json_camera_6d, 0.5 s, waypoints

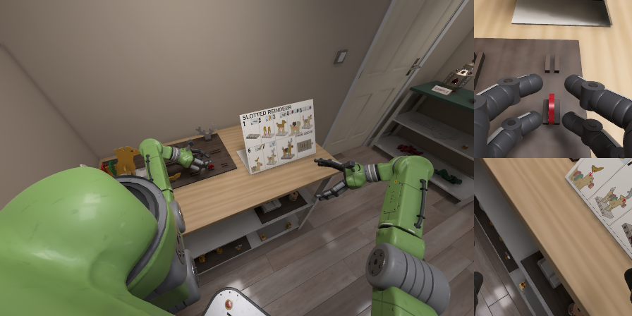R 329 83 663, -70 20 68, 19 -87 45, 126, tips 18 -74 147, 18 74 147, -18 74 147, -18 -74 147. L -150 18 823, 73 20 65, 39 65 -65, 17, tips 19 17 147, 18 -17 147, -18 -17 147, -18 17 147. Base. Head 33 45. Camera 670, 0 -70 -71
{"right": {"position": [0.329, 0.083, 0.663], "rotation": [-0.684, -0.449, -0.575, 0.195, -0.872, 0.450], "gripper": 0.126, "thumb": [0.018, -0.074, 0.147], "index": [0.018, 0.074, 0.147], "middle": [-0.018, 0.074, 0.147], "ring": [-0.018, -0.074, 0.147]}, "left": {"position": [-0.150, 0.018, 0.823], "rotation": [0.555, -0.729, -0.401, 0.392, 0.654, -0.647], "gripper": 0.017, "thumb": [0.019, 0.017, 0.147], "index": [0.018, -0.017, 0.147], "middle": [-0.018, -0.017, 0.147], "ring": [-0.018, 0.017, 0.147]}, "base": [0.000, 0.000, 0.000], "head": [0.567, 0.786]}

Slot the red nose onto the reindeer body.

{"right": {"position": [0.329, 0.083, 0.663], "rotation": [-0.684, -0.451, -0.574, 0.195, -0.871, 0.451], "gripper": 0.126, "thumb": [0.018, -0.074, 0.147], "index": [0.018, 0.074, 0.147], "middle": [-0.018, 0.074, 0.147], "ring": [-0.018, -0.074, 0.147]}, "left": {"position": [-0.143, 0.032, 0.846], "rotation": [0.554, -0.730, -0.400, 0.395, 0.654, -0.646], "gripper": 0.018, "thumb": [0.019, 0.017, 0.147], "index": [0.018, -0.016, 0.147], "middle": [-0.018, -0.017, 0.147], "ring": [-0.018, 0.017, 0.147]}, "base": [0.000, 0.000, 0.000], "head": [0.567, 0.786]}
